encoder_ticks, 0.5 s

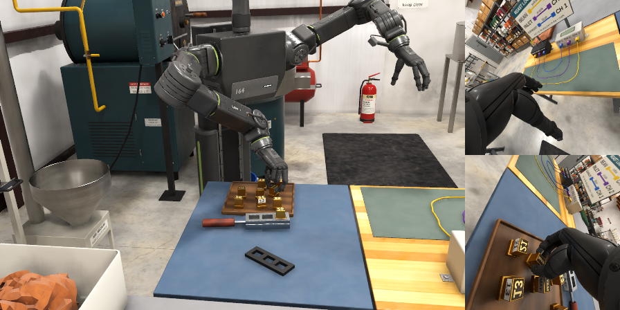R joints 94 38 -133 133 21 -73 95, 405 -137 34, 8 -23 -97, 95 33 0, 21, tips 13 22 105, 20 55 105, 5 55 105, -9 34 56, -18 32 50. L joints -26 117 32 117 85 -55 49, 502 307 289, 0 0 -100, -100 0 0, 81, tips 13 10 103, 18 -89 104, 3 -89 105, -11 -90 102, -24 -88 86. Torso joints 712. Base. Camera 1324 -850 598, -79 49 -37, 54 84 -4
3113,2485,538,3563,2288,1218,3127,21,13,22,105,20,55,105,5,55,105,-9,34,56,-18,32,50,1750,3375,2409,3379,3016,1427,2608,81,13,10,103,18,-89,104,3,-89,105,-11,-90,102,-24,-88,86,712,0,0,2048

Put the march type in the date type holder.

3111,2485,538,3562,2286,1219,3128,0,13,29,103,19,49,105,5,48,104,-9,34,55,-18,32,50,1750,3375,2409,3379,3017,1427,2608,81,13,10,103,18,-89,104,3,-89,105,-11,-90,102,-24,-88,86,712,0,0,2048
